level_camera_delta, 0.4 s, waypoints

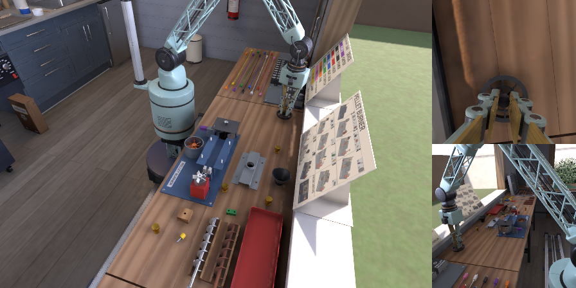R 403 765 1152, 0 100 0, -83 0 55, 18. Base. Camera 823, 2 66 75, 100 -3 0

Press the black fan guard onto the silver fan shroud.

R374445421500500500482 B500500500
